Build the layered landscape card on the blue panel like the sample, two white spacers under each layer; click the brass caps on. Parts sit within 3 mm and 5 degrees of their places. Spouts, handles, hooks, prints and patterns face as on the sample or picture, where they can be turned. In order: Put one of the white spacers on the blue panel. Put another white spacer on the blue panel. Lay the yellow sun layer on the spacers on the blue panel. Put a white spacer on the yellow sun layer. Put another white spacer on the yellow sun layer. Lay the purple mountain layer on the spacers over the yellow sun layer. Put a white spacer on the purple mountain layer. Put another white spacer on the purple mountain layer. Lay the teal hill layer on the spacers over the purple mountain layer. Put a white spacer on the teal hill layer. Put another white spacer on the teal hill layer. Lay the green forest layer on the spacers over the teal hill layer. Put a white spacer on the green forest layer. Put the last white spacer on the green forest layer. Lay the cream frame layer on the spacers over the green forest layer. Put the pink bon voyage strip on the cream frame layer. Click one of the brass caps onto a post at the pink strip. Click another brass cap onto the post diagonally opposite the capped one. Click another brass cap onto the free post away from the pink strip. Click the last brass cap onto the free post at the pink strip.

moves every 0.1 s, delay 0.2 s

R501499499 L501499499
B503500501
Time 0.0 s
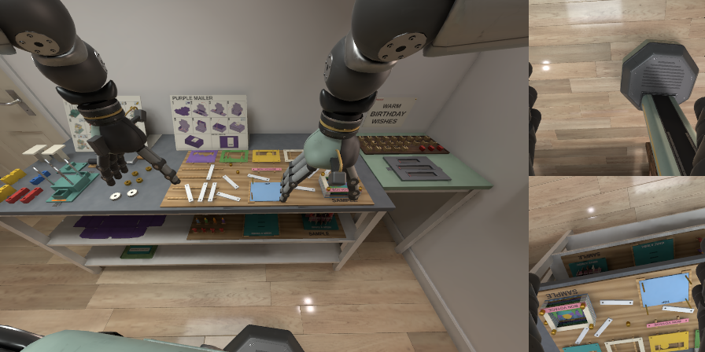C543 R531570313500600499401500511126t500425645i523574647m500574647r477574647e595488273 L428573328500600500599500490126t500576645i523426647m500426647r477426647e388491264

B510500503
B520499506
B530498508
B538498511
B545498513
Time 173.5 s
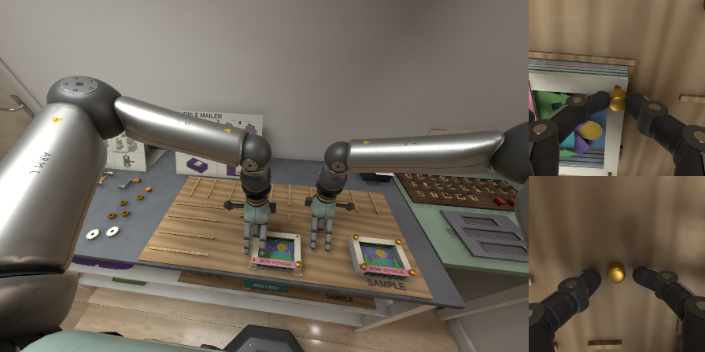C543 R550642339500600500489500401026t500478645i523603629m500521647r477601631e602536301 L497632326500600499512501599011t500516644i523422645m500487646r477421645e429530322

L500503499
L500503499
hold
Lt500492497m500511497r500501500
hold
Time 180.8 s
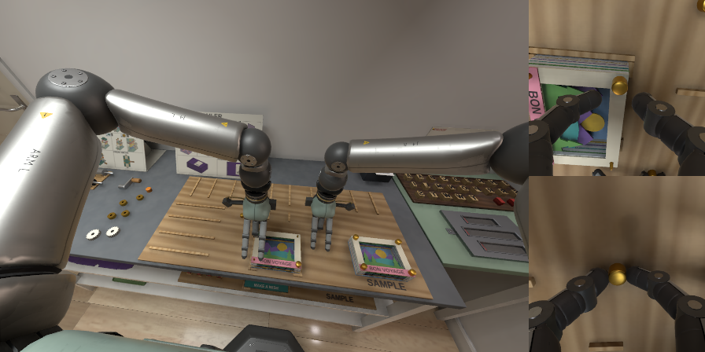C543 R550643339500600500489500401013t500484645i523602630m500515647r477600632e602537301 L496627326500600499512501599025t500522645i523397629m500479647r477398630e428527321

Rt500508497i500494505m500488495r500493505
R499499498i500494505r500494505
Ri500493505r500493504
Rt500508497i500493504r500493504
Ri500493504r500494504
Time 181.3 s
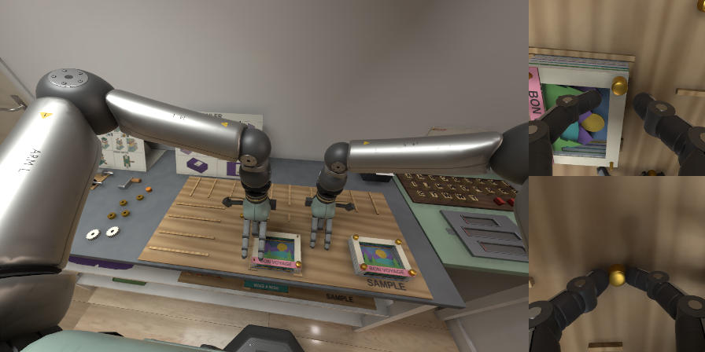C543 R550643339500600500489500401011t500485644i523594636m500514646r477592638e602537301 L496627326500600499512501599025t500522645i523397629m500479647r477398629e428527321

Ri500493504r500493504
Ri500493504
R499494498i500493504r500497502 L499497500
R498485497i500494503r500497501 L497493502
R492477493e497485498 L492495509
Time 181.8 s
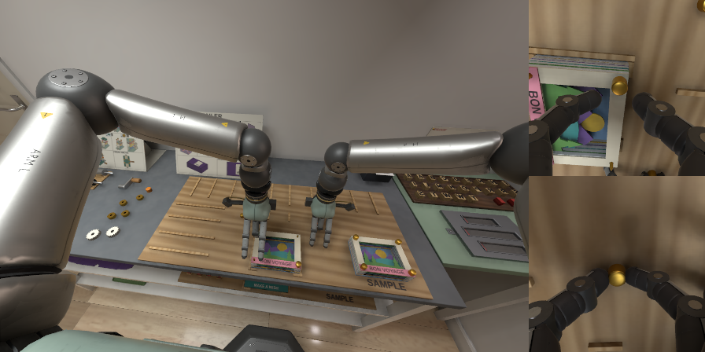C543 R550642339500600500489500401011t500485644i523583643m500514646r477582644e602537301 L496627326500600499512501599025t500522645i523397629m500479647r477398629e428527321

R482473486r500499500 L484502519
R471474478501501500500r500498501 L477509529
R464479473 L473514535
R463485473 L475516534
R466489474 L478516529501499499500
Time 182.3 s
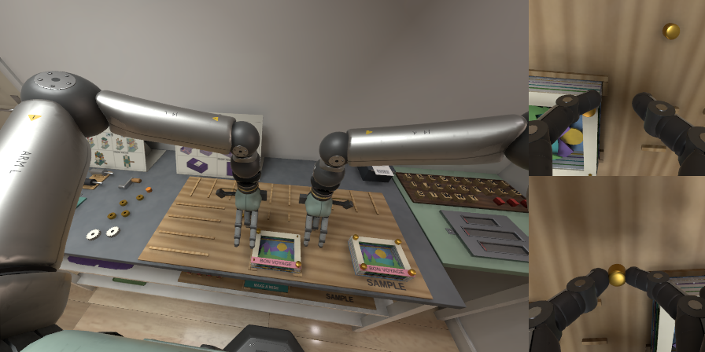C543 R539629330500600502488502401011t500485644i523578645m500514646r477578645e599529301 L487629339500600499512501599025t500522645i523397629m500479647r477398629e421529320

R475495479 L484514521
R485502487500500501500 L491513511
R494505494 L496509504
L499504501
hold
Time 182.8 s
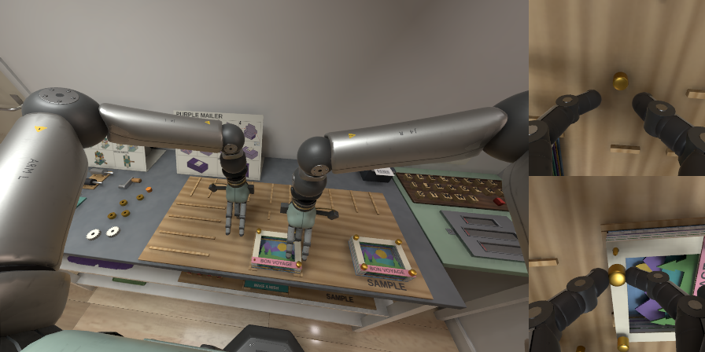C543 R527628321500600502488502401011t500485644i523578645m500514646r477578645e592528303 L480637349501600499511501599025t500522645i523397629m500479647r477398629e418533320

hold
hold
R503501499 L500503499
R506502499 L501508500500500501500
R507503500 L501511500
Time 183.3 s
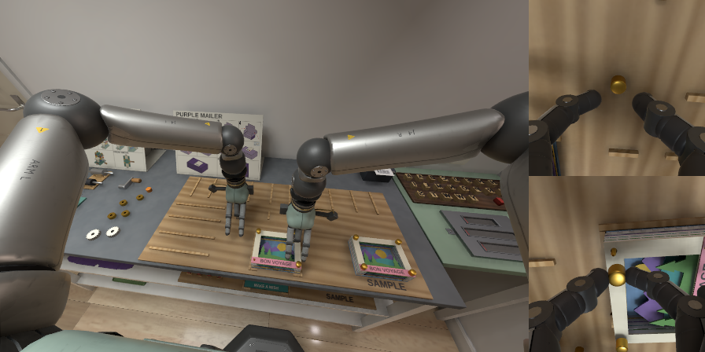C543 R528628321500600501488501401011t500485644i523578645m500514646r477578645e592528303 L479638349500600500511500599025t500522645i523397629m500479647r477398629e418534320

R506502500 L501511499
R503501499 L500508499
R501501499501500500500 L500506499e503501501
R500502499e496500501 L500503499
R500502499 L500501499
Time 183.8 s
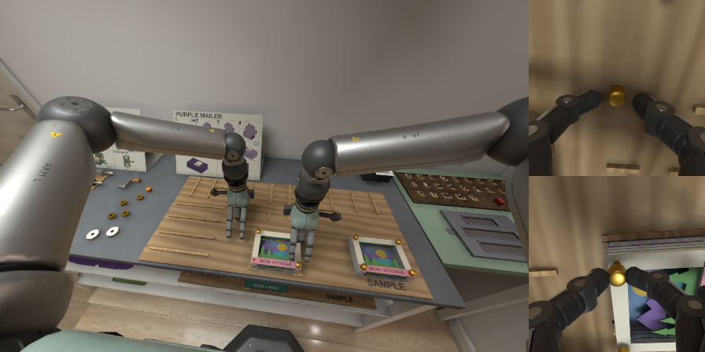C543 R530629321500600501488501401011t500485644i523578645m500514646r477578645e594529303 L479643349500600500511500599025t500522645i523397629m500479647r477398629e419537321

R500502499
R500504499
R500504499 L500500499
R500503499 Lt500501500
hold
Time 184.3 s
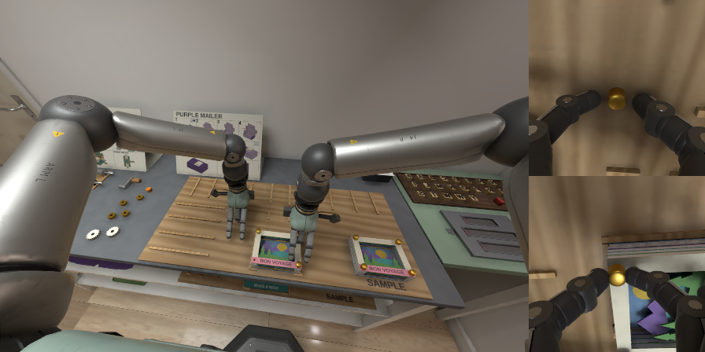C543 R530632322500600502488502401011t500485644i523578645m500514646r477578645e594530303 L479644349500600500511500599025t500522645i523397629m500479647r477398629e420537321

hold
Rt500506498m500492497 L499499499
Rt500502499m500497499
Rt500499500m500501500 L499499499
hold
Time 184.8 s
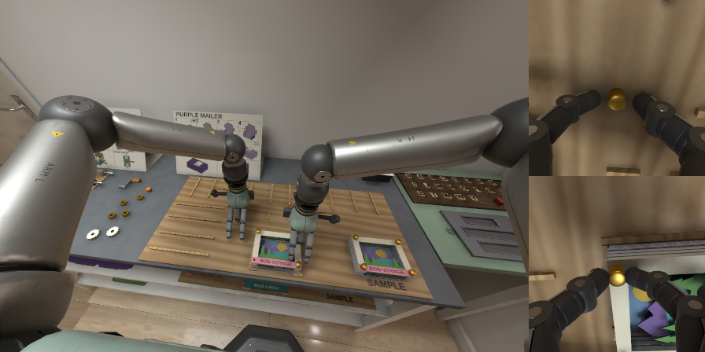C543 R530632322500600502488502401012t500485644i523578645m500514646r477578645e594530303 L479644349500600500511500599026t500523645i523397629m500479647r477398629e420537321

R500498498t500499500
R500495498t500499500m500501500
R501492499t500498500m500502500
R501490499m500501500
R500491499i500504498r500505498
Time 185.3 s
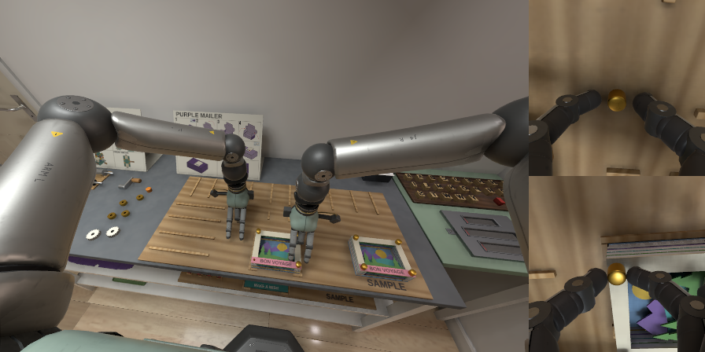C543 R530631321500600502488502401016t500483645i523578645m500516646r477578645e594530303 L479644349500600500511500599026t500523645i523397629m500479647r477398629e420537321

R500494499t500499500i500514492m500501500r500514492
R500497499t500499500i500516490r500517489
Ri500513491r500516489
Ri500511492r500512491
hold
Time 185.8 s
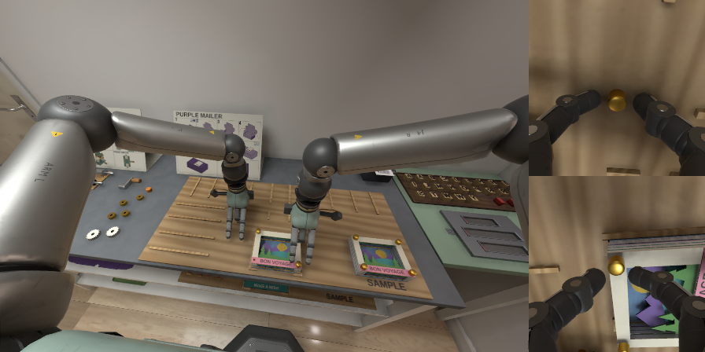C543 R530628321500600502488502401019t500481645i523593636m500517646r477594636e594528302 L479644349500600500511500599026t500523645i523397629m500479647r477398629e420537321

R500499499t500501500i500507495m500499500r500505496
R500499498t500505500m500496500
R500499497
Rm500495500
R500500499t500505500m500495500
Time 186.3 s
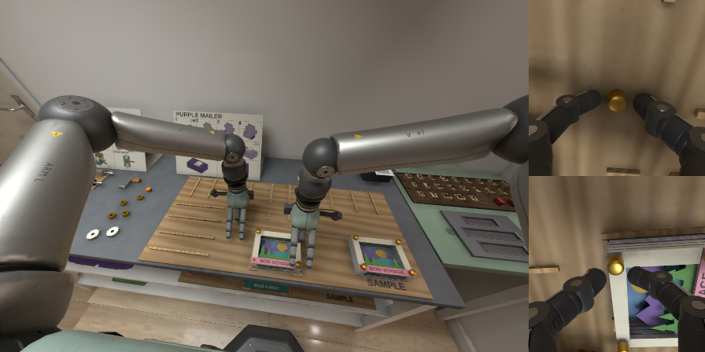C543 R530628321500600502488502401013t500484645i523603629m500515646r477602629e594528302 L479644349500600500511500599026t500523645i523397629m500479647r477398629e420537321

Rm500495500
R500501499t500504500m500495500
Rt500505500m500495500
R500501499m500495500
R500501499t500505500m500496500
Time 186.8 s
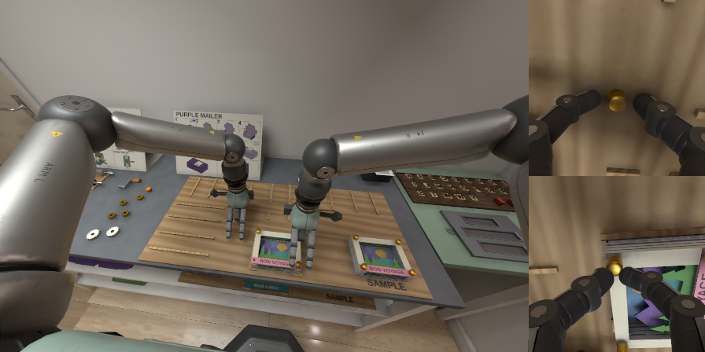C543 R530628321500600502488502401001t500489645i523603629m500508647r477603629e594528302 L479644349500600500511500599026t500523645i523397629m500479647r477398629e420537321

R500501499t500502499m500496498
R500503499t500506498i500498502m500491496r500496503
R500506499t500509496i500494505m500486493r500494505
R500508499t500510496i500492506m500485493r500494505
R500510498i500493506r500494505
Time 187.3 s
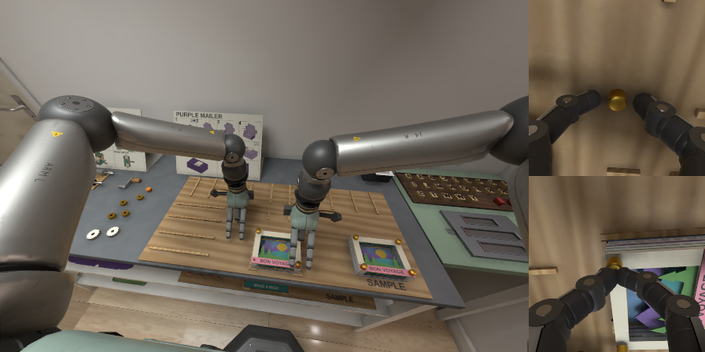C543 R530629321500600503488502401000t500492645i523601631m500505646r477599632e594528303 L479644349500600500511500599026t500523645i523397629m500479647r477398629e420537321

R500511498i500494505r500494505
R501512498i500493505r500493505
R501513498r500493504
R501514498r500494504
Ri500496502r500494504
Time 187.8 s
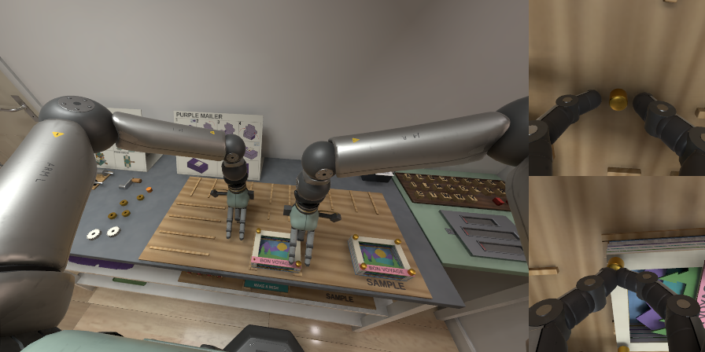C543 R530630322500600503488503401000t500492644i523589640m500505645r477589639e594529304 L479644350500600500511500599026t500523645i523397629m500479647r477398629e420537322

Ri500496502r500493504
Ri500496502r500497502
Ri500495502r500499500
R500512497i500496502r500499500 Lt500498500m500502500
R500505497t500503498i500503498m500493497r500504497 Lt500495500m500505500
R501497497t500493500i500513492m500506500r500513492 Lt500495500m500505500
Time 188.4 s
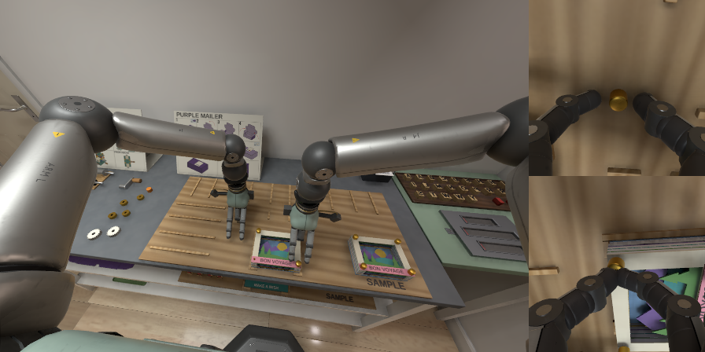C543 R530630322500600503488503401000t500493644i523582643m500505645r477583643e594529304 L479644350500600500511500599026t500523645i523397629m500479647r477398629e420537322

R501493498t500486501i500514492m500515502r500517489 Lt500495500m500505500
R500491498t500486501i500513491m500515501r500513491 L500499497t500495500m500505500
R499492498i500511492r500507494 Lt500495500m500506500
R500494498r500505496 Lt500495500m500506500
Lt500497499m500505498
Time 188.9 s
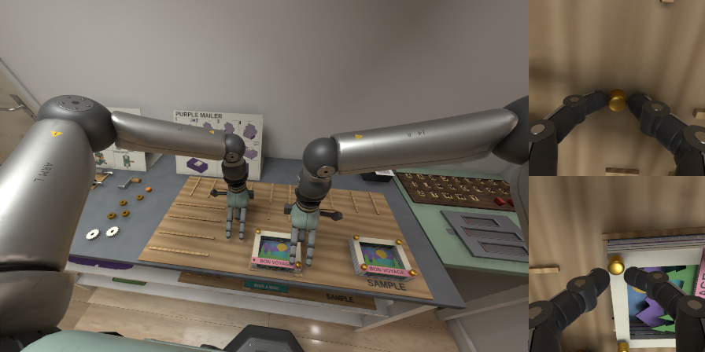C543 R530627321500600502488502401019t500481645i523597634m500518646r477599633e595527302 L479644349500600500511500599014t500517645i523397629m500486647r477398629e420536321

R500499499e497497500 Lt500494497i500503503m500510495r500505504
Lt500493496i500507506m500512494r500506505
R500499499 Li500508506r500506505
R501498499t500498500m500502500 L500498499t500491497i500507506m500513495r500506505
R503493498t500495500m500505500r500502498 L501490498i500506505r500507505
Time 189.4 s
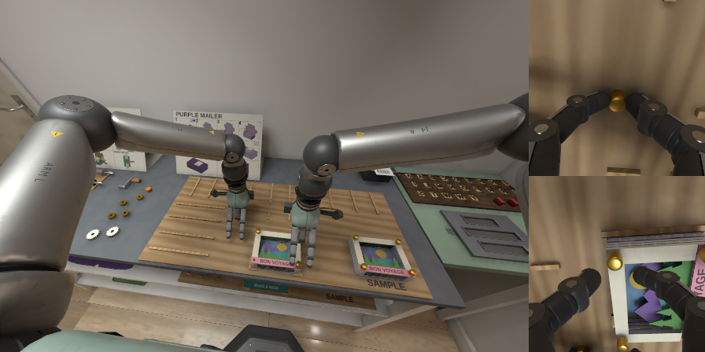C543 R530626321500600502488502401026t500478645i523602629m500521646r477601630e594526302 L479644349500600500511500599011t500516645i523400632m500487647r477401632e420537321

R508488496t500491500m500508500 L502480495i500507504r500507505
R520486492t500489500m500510500 L504474487t500491497m500514495r500507504
R533485487t500488500m500512500e527485478 L508473477i500502502m500514494r500507504
R542485484t500488500m500512500e532480470 L513477465r500507504
R545486483t500488500m500511500e535487467 L516483457r500507504
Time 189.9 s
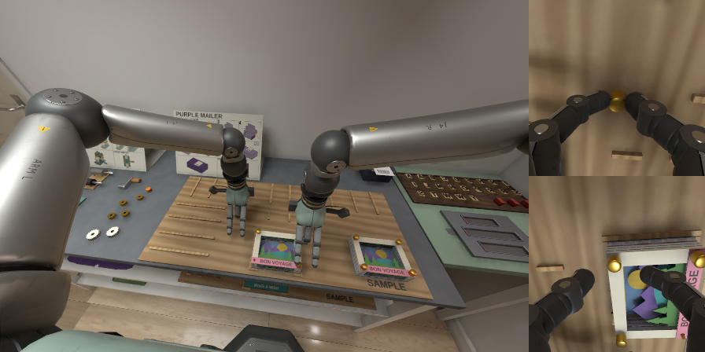C543 R536621318500600502488502401044t500469645i523602629m500530646r477601631e603521295 L480636345500600500511500599010t500515645i523414642m500487647r477412640e418531319

R546486482500500499500 L517489453i500499499r500506503
R545486483 L518493452i500502501
R542488484 L518496453
R536490486 L516496454499501500500i500504502r500502501e520495503
R525495490 L514498457
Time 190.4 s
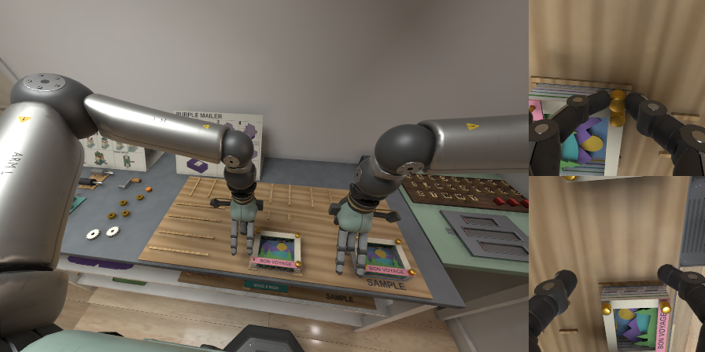C543 R560613310500600503488503401069t500456645i523602629m500542646r477601631e623518276 L490628322500600500511500599010t500515645i523413641m500487647r477420644e422528320

R513500494 L513500464i500503502
R504502497 L508504477500500500500i500504502
L503507489
L500505496i500501500
L499501498i500501500
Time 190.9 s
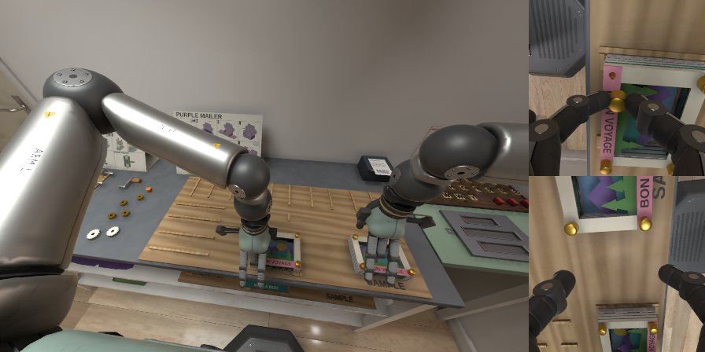C543 R569612306500600502488502401069t500455645i523602629m500542646r477601631e629520269 L496629304500600500512500599010t500515645i523418644m500487647r477422645e432528322

hold
Li500503501
hold
hold
R499499500 L499500500
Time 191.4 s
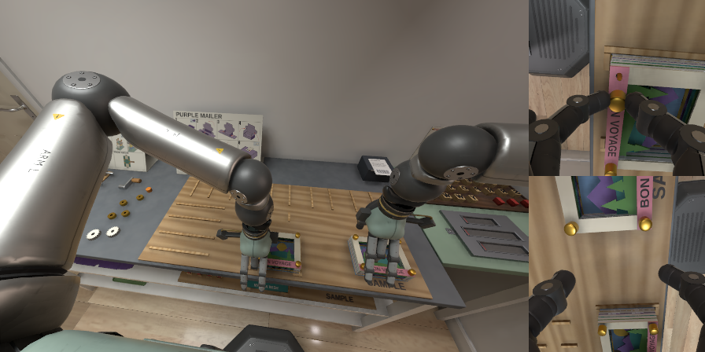C543 R569612306500600502488502401069t500455645i523602629m500542646r477601631e629520269 L497630303500600500512500599010t500515645i523422645m500487647r477422645e432528322

R499499500 L498500500
hold
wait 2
L496500499
L493502500
L492502500
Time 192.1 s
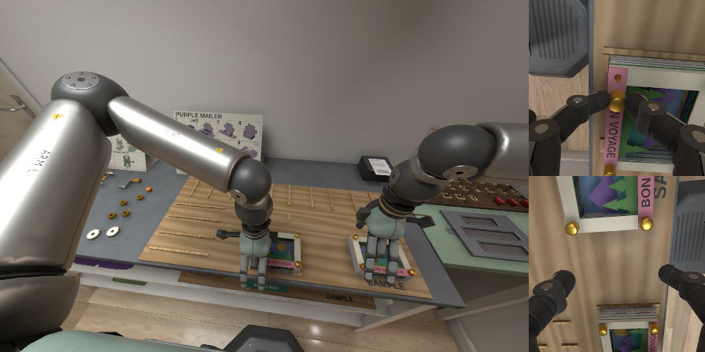C543 R569612307500600502488502401069t500455645i523602629m500542646r477601631e629520269 L496630304500600500512500599010t500515645i523422645m500487647r477422645e431528322

L494502500
L496502499
L498501499
L499501499
L499502499
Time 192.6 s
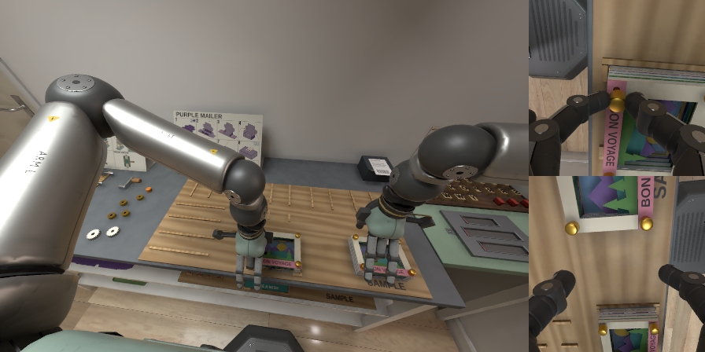C543 R569612307500600502488502401069t500455645i523602629m500542646r477601631e629520269 L494631304500600500512500599010t500515645i523422645m500487647r477422645e429529322

L499503499
L499503499
L499503499
L500503500
hold
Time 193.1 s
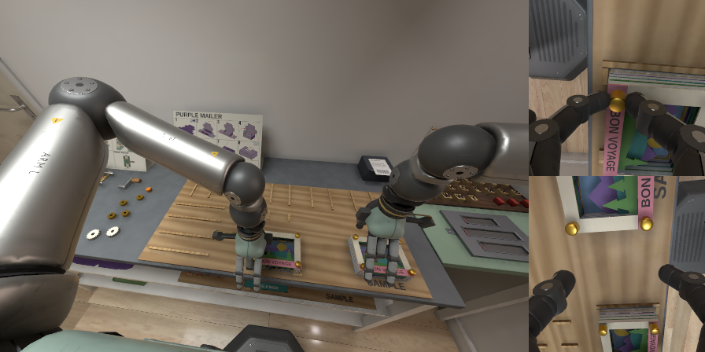C543 R569612307500600502488502401069t500455645i523602629m500542646r477601631e629520269 L493633304500600500512500599010t500515645i523422645m500487647r477422645e429530322

hold
L499500499
hold
hold
hold
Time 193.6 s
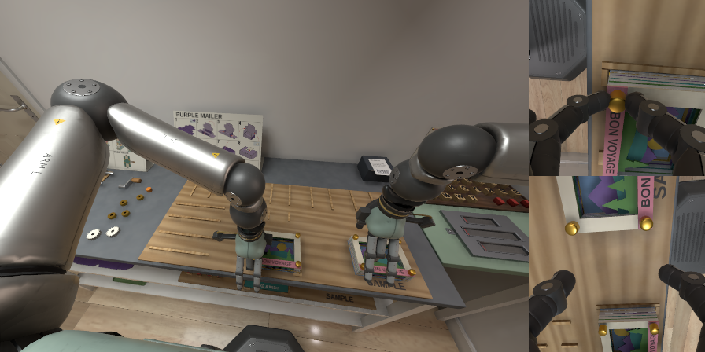C543 R569612307500600502488502401069t500455645i523602629m500542646r477601631e629520269 L493633304500600500512500599010t500515645i523422645m500488647r477422645e429531322

Lt500492497m500512495
Lt500497499m500505498
Lt500501500m500499500
hold
Lt500501500
Lt500501500m500499500
Lt500502500m500498500
Lt500504500m500497500
Lt500503500
Lt500501500i500488494m500498500r500488494
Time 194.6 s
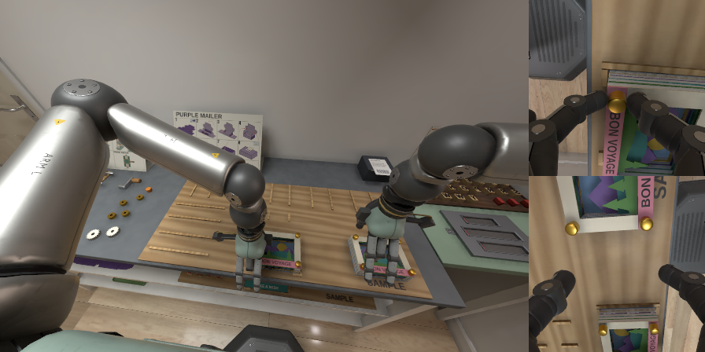C543 R569612307500600502488502401069t500455645i523602629m500542646r477601631e629520269 L493633304500600500512500599016t500518645i523422645m500484647r477422645e429531322

Li500483491r500484491
Li500482488
Lr500489492
L500498499i500493494r500490492
L500496499i500493494r500492493
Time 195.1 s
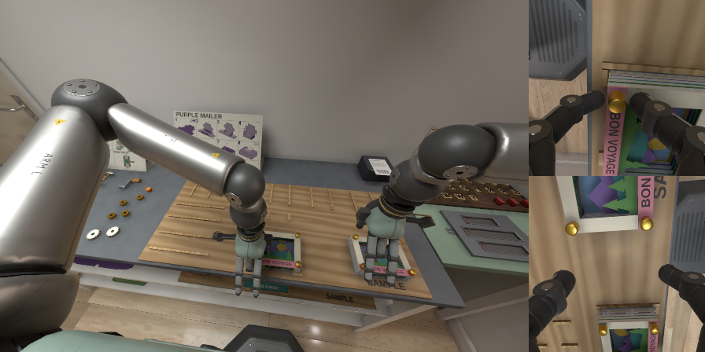C543 R569612307500600502488502401069t500455645i523602629m500542646r477601631e629520269 L493633304500600500512500599020t500520645i523405635m500482647r477408637e429531322

L499493500
L499491500i500494494r500497498
L499491499i500496496
L499494498
L499496499i500498498
